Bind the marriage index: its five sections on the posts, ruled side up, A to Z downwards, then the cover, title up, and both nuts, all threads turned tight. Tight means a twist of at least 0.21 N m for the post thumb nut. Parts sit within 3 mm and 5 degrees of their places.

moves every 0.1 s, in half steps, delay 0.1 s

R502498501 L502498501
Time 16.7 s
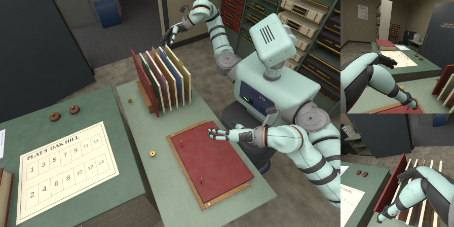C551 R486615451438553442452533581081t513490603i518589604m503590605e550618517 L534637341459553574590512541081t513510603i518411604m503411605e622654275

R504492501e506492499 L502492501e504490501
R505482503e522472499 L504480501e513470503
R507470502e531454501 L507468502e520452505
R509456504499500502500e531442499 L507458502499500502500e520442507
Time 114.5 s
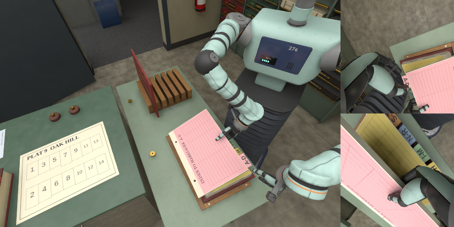C551 R541692359411528463526596511005t513529604i518546606m503547605e528607394 L561657304452562562437426525030t512482604i517440605m503440605e634604318

R505502505498502507500
R501498506
hold
hold
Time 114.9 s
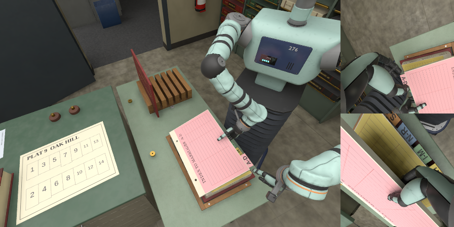C551 R542693359410522463521598508005t513529604i518546606m503547605e532609392 L561657304452562562437426525030t512482604i517440605m503440605e634604318

hold
hold
R499496504
R498496507
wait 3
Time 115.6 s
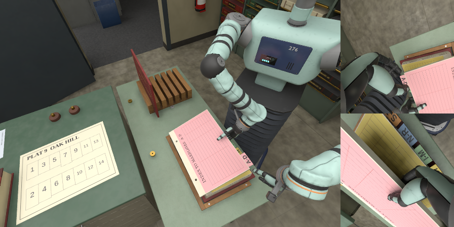C551 R542693360410522463521597508005t513529604i518546606m503547605e531609392 L561657304452562562437426525030t512482604i517440605m503440605e634604318

R503494505500498500500
R506494507
R510492506498496500500
R516490506496494501500
R519490510
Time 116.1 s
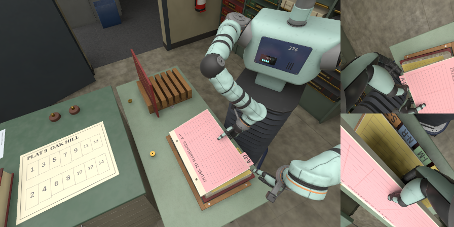C551 R543693360411523461521597509005t513529604i518546606m503547605e531608392 L561657304452562562437426525030t512482604i517440605m503440605e634604318

R519490510i499477488m501490495
R516490508
R515492509
R512492507
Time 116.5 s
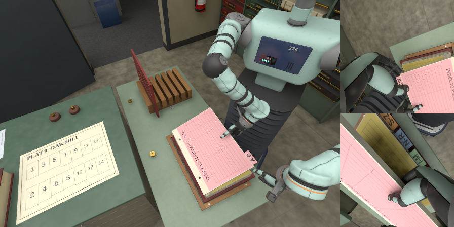C551 R546692362411522460521597508005t513529604i517546606m503547605e533607391 L561657304452562562437426525030t512482604i517440605m503440605e634604318

R510492506
hold
hold
hold
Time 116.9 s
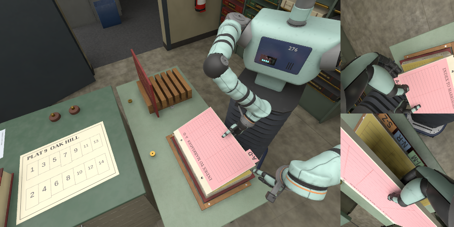C551 R548691362411523460521597508005t513529604i517546606m503547605e534607391 L561657304452562562437426525030t512482604i517440605m503440605e634604318

R507498504499500502500
R510506506498502507500
R512516505496504509500
R514526507497504511500
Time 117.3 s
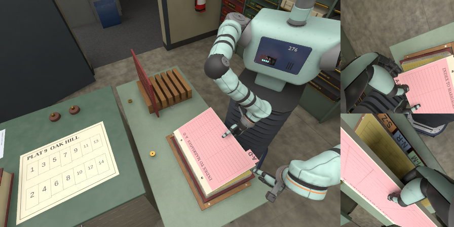C551 R548693362411521460519598508005t513529604i517546606m503547605e536608390 L561657304452562562437426525030t512482604i517440605m503440605e634603318

R514532507496504509500
R514536507497502505500t502525489i500482491m501493496
R514532507501500498500t500509498i500494498m500497499
R514522507503500489500t500499500i500501500m500501500
